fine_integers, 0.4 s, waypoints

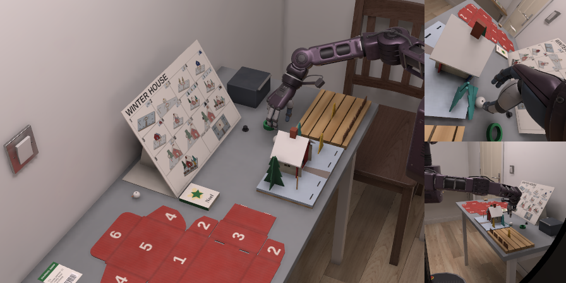R 574 -17 87, -1 4 -100, 7 100 4, 42, tips 13 12 105, 20 67 106, 5 66 105, -8 34 55, -18 33 50. Base. Camera -381 1155 1242, 57 -53 -63, -71 -71 -5
57440,-1704,8691,-1069,-31306,-628,4182,1284,1222,10472,1985,6680,10550,538,6647,10522,-792,3372,5489,-1831,3258,4967,0,0,0

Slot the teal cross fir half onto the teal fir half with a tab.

58323,-1406,4561,-2097,-31334,-54,3945,1283,1282,10472,1987,6518,10552,539,6514,10522,-792,3375,5498,-1820,3252,4965,-1,-1,0
